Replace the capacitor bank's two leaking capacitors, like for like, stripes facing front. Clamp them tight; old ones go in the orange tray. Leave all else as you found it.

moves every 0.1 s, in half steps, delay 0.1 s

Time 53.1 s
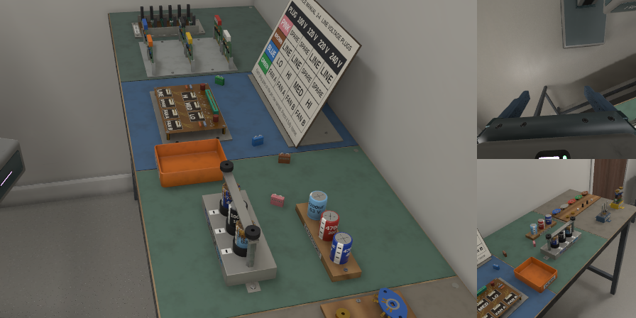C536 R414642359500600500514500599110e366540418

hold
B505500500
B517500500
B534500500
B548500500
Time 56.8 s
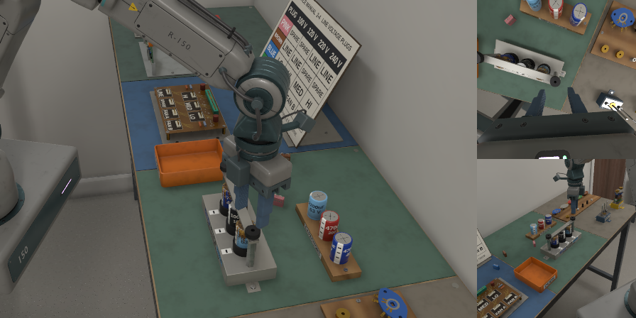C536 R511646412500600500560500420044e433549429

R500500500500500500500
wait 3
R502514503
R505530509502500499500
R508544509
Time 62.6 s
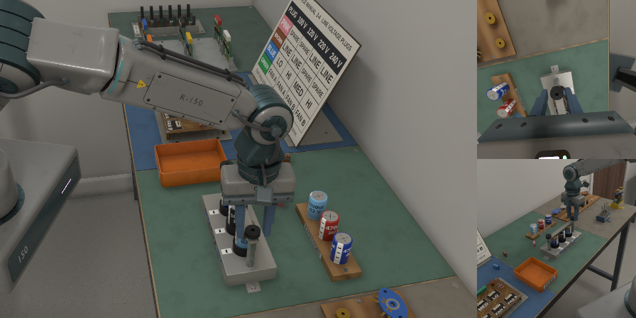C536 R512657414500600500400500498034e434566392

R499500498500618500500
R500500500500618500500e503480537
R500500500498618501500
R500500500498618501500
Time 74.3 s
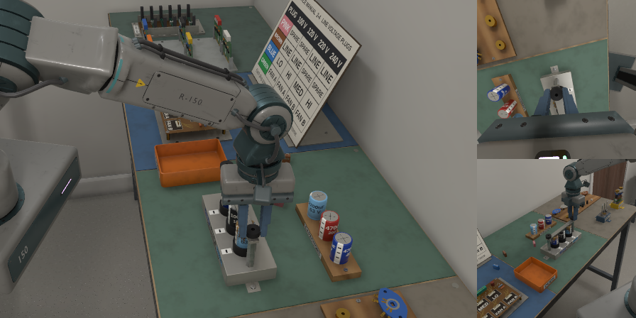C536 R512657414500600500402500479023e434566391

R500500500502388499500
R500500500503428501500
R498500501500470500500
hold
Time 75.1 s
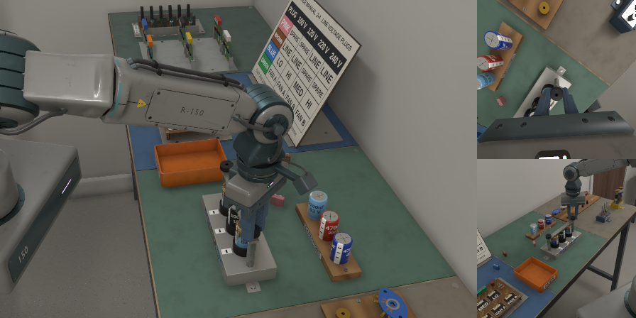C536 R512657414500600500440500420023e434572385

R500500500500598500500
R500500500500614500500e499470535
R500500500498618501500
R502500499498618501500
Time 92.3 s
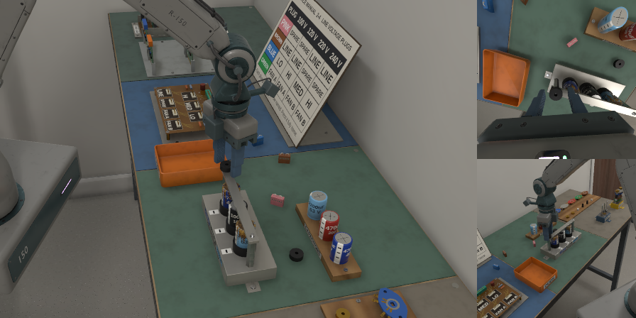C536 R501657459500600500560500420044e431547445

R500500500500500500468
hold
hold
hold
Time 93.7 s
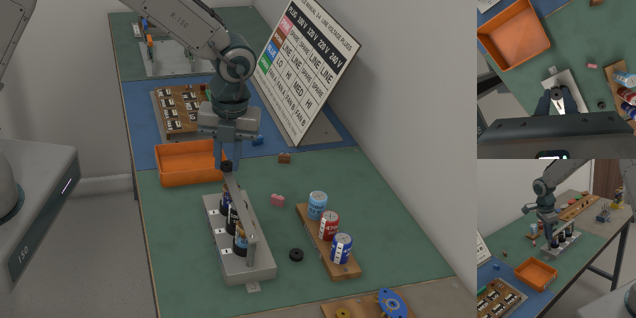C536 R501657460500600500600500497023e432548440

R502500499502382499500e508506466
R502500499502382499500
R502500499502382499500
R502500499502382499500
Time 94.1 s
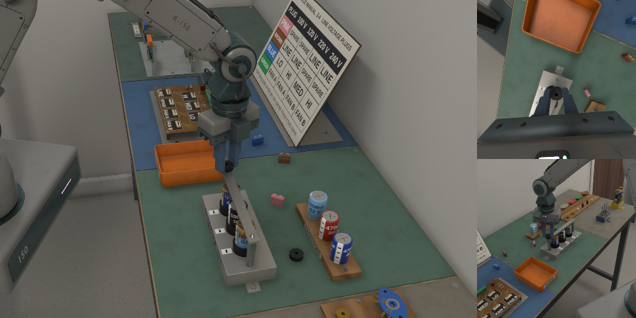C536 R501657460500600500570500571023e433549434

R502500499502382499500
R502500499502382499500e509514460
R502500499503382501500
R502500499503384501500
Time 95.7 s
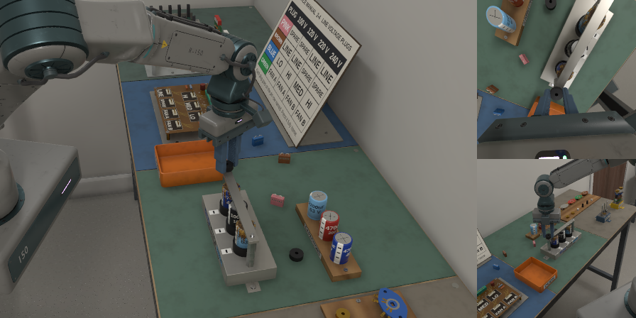C536 R501657460500600500438500421023e443565403

R500500500500428500500
R500500500501470502500e508518486
hold
hold
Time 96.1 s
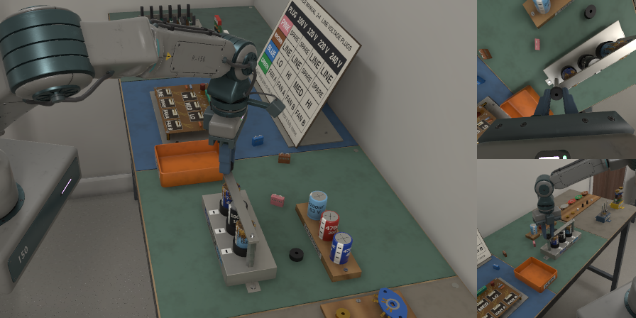C536 R501657460500600500476500403023e445571398

R500500500500512500511
R500500500500530500500
R500500500500566500500
R498502501500596500500
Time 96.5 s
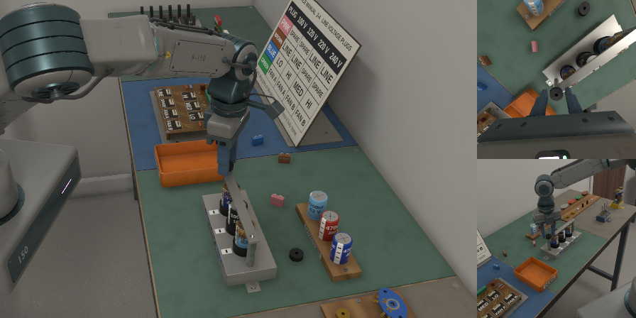C536 R501657460500600500463500407034e445570399

R498500501500614500500e484462537
R500500500500618500500
R502498499500620500500
R500498500500618500500
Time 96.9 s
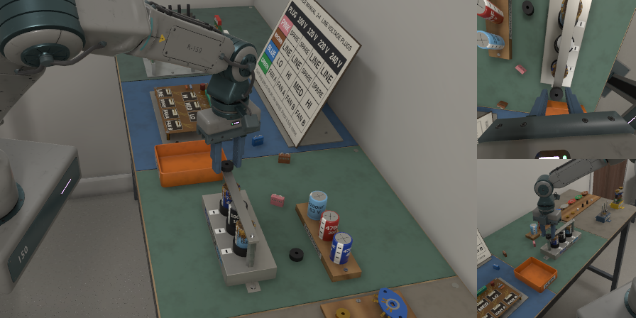C536 R501658460500600500413500451034e442563406

R498498501500618500500e484472541
R500500500500618500500
R502500499498618501500
R500500500498618501500
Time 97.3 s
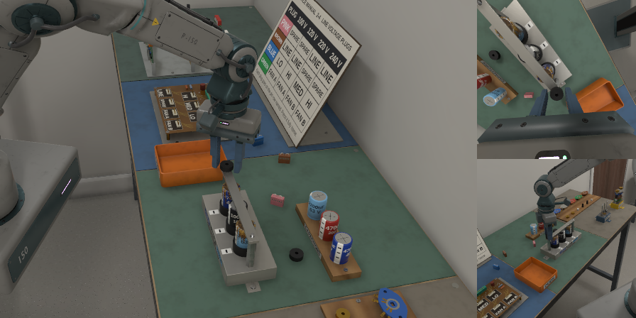C536 R501657460500600500409500541034e438556415

R498500501500618500500
R499500498500618500500e488484535
R500498500500618500500
R500500500500618500500
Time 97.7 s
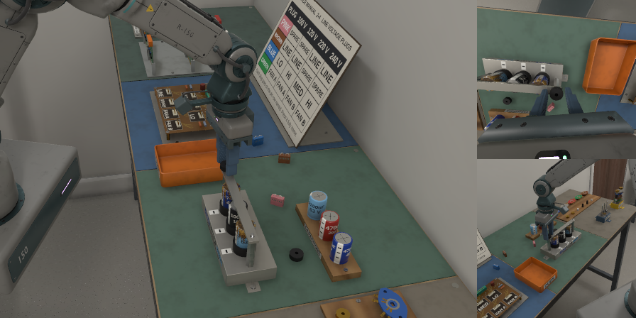C536 R501657460500600500469500595034e436552424

R500500500500618500500
R500500500498618501500
R500500500498618501500e495492528
R500500500500618500500
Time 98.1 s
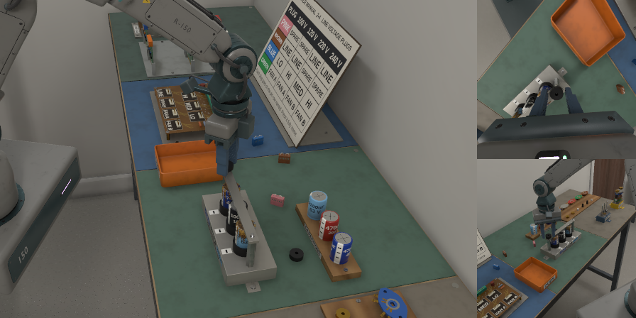C536 R501657460500600500540500592034e434550431

R499500498500620500500
R500498500500620500500
R501500502500618500500
R500500500500618500500
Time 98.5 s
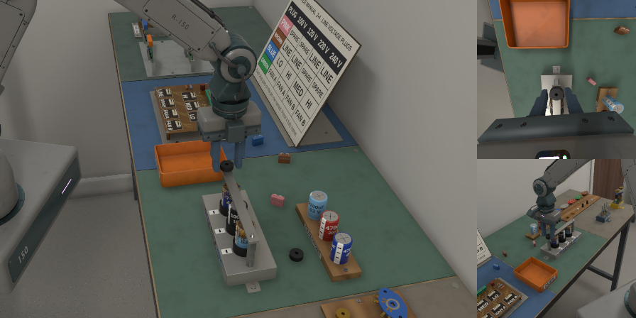C536 R501657460500600500597500522034e433548437

R499500498498618501500
R500500500498618501500e497498523
R500500500498618501500
R499500498500610500500
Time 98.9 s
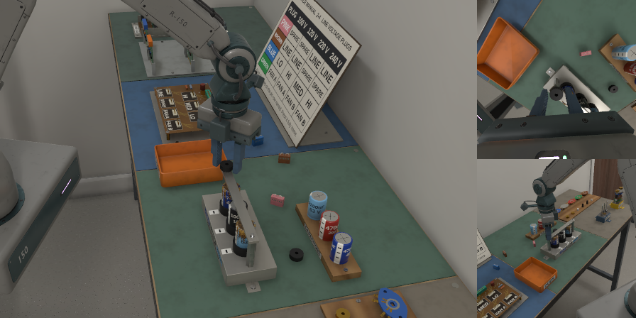C536 R501657460500600500588500452034e432547443

R498498501500572500500
R500500500500530500500
hold
hold
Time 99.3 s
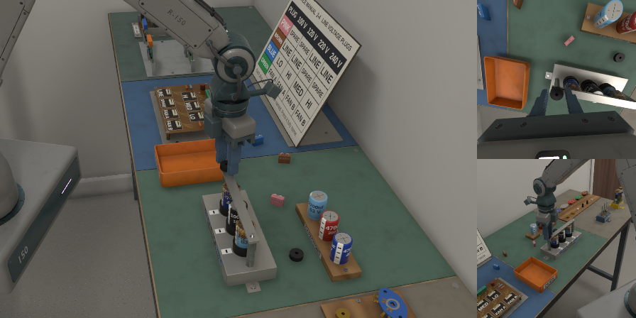C536 R501657460500600501551501414034e431547446

hold
R498500501500488500481
R500500500500470500500
R499500498500434500500
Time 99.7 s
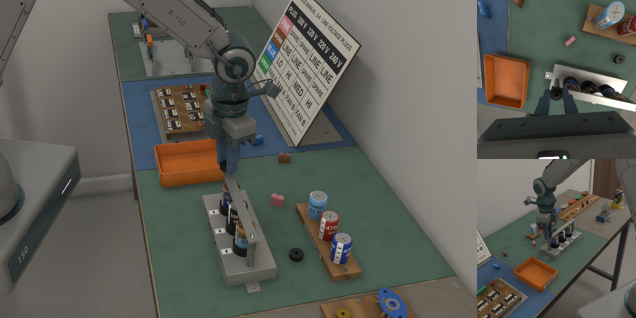C536 R501657460500600501556501417023e431547446

R499500498499404498500
R499500498500386500500
R499500498502382499500e504502468
R499500498502380499500
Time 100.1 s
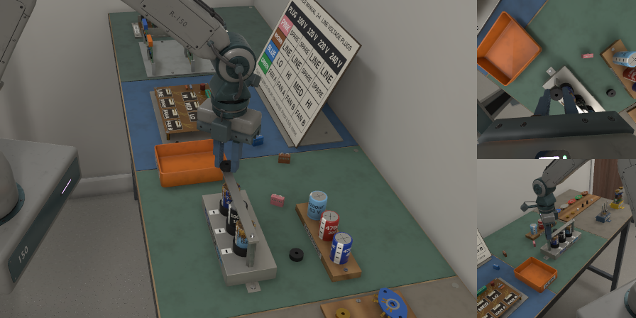C536 R501657460500600500591500460023e432547443

R499500498502382499500
R500500500500382500500
R500500500502382499500
R500500500502380499500e507508464
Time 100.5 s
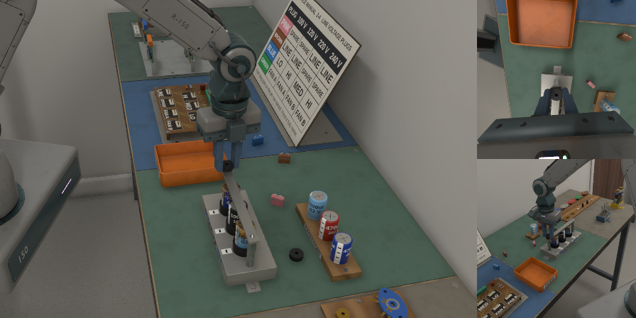C536 R501657460500600500587500550023e433548437

R502500499502380499500
R502500499502382499500
R502500499502382499500
R502500499502382499500
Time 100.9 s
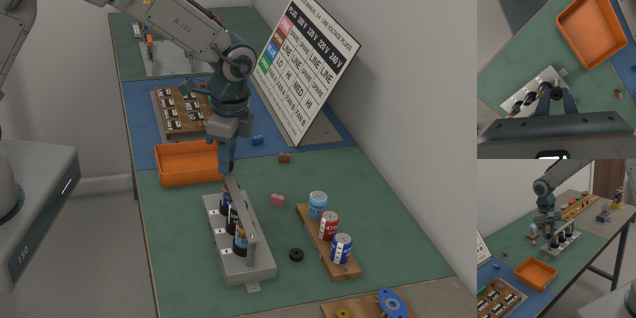C536 R501657460500600500522500598023e434550430

R502500499503382501500e512516456
R500500500503382501500
R500500500503382501500
R500500500502380499500e514522455
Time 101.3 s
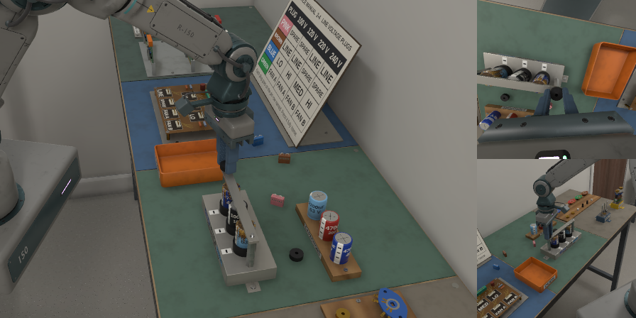C536 R501657460500600500443500582023e436552423

R500500500502380499500
R500500500503382501500
R500500500501382502500
R500500500501382502500e517534453
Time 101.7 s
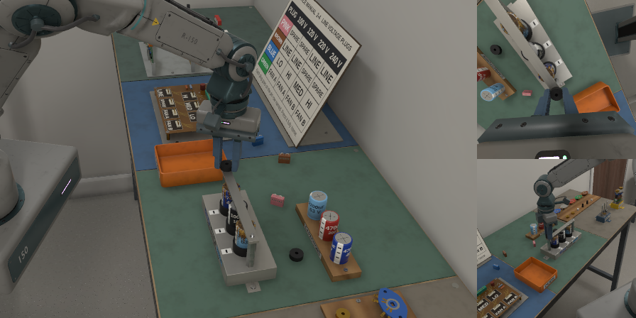C536 R501657460500600500403500523023e438557414

R500500500501382502500
R500500500501382502500
R500500500501382502500e520540454
R500500500501382502500
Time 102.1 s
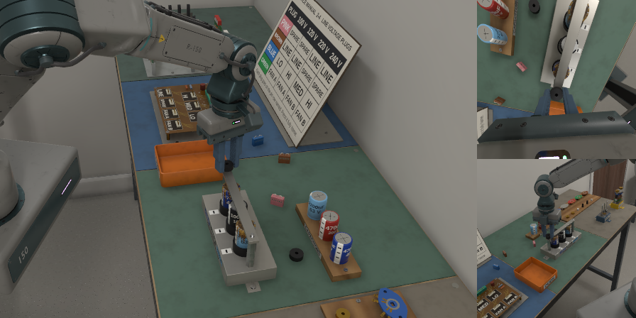C536 R501657460500600500417500444023e442563406

R500500500501388502500
R500500500500426500500
hold
hold
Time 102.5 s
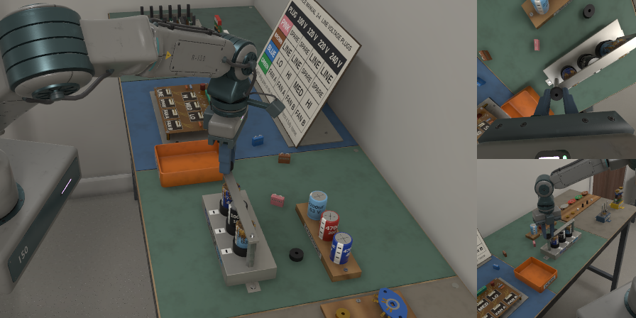C536 R501657460500600500476500403023e445570399

hold
R500500500500512500511
R500500500500530500500
R500500500500566500500e490482515
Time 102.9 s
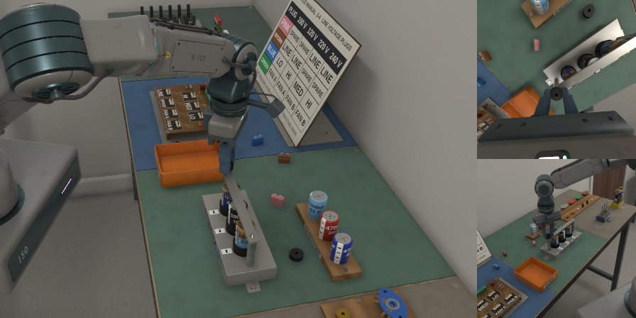C536 R501657460500600500474500403023e445570399

R498500501500596500500
R498500501500614500500
R500498500500618500500
R500498500500618500500
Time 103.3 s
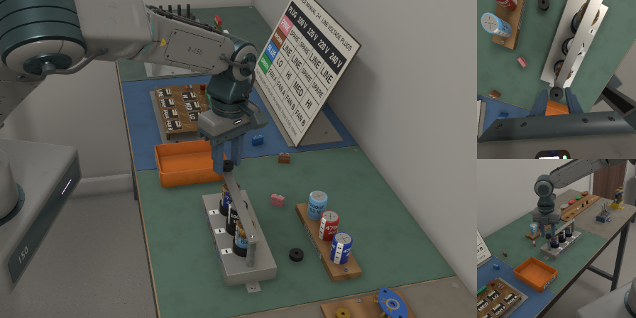C536 R501657460500600500418500443034e442565404

R500500500500618500500e485468538
R500500500500618500500
R499500498500620500500
R499498498500620500500
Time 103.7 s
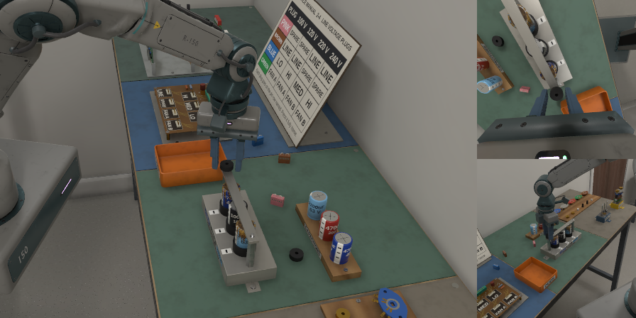C536 R501657460500600500401500511034e439558413

R500500500498618501500
R502500499498618501500e491484537
R500500500500618500500
R500498500500618500500
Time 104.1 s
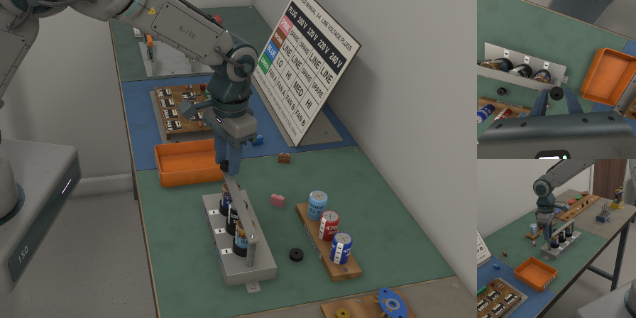C536 R501657460500600500450500587034e436553422

R500498500500618500500
R500500500500618500500
R500500500500618500500
R500500500500618500500e495494528
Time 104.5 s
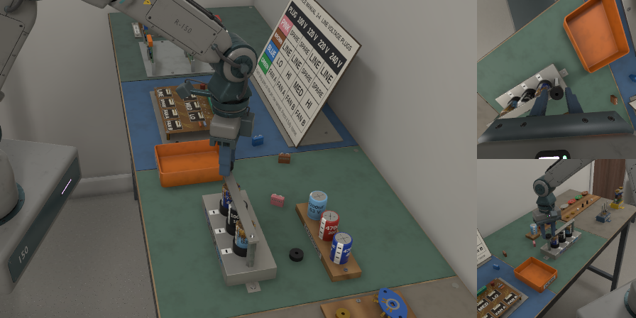C536 R501657460500600500520500598034e434550429

R500500500498618501500
R499500498498618501500
R500500500500618500500
R500500500500618500500
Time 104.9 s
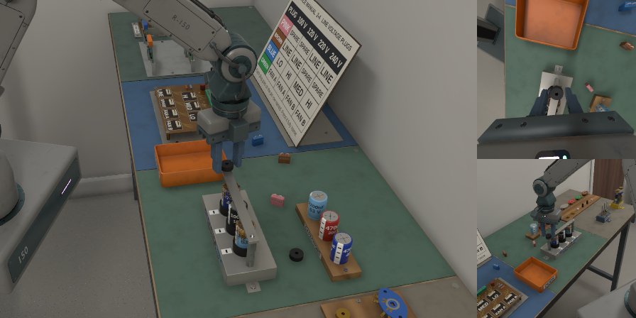C536 R501657459500600500591500542034e433548436

R500500500500618500500
R500500500500618500500e495496524
R500500500500618500500
R499500498498618501500
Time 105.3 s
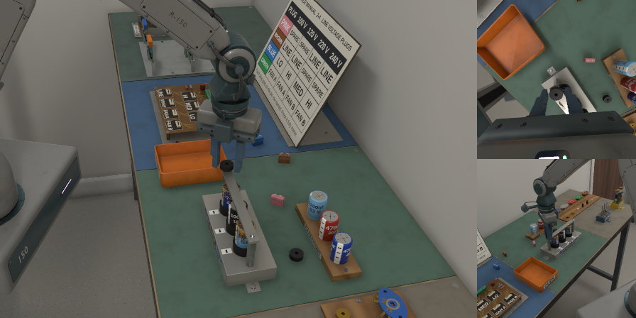C536 R501657460500600501592500462034e432547442

R500500500498612501500
R501500502498572501500
R500500500500530500500
hold
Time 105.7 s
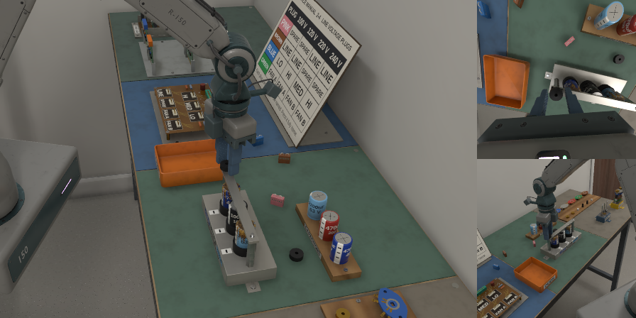C536 R501657460500600500552500415034e431547446

hold
hold
R500500500500486500481
R500500500500470500500
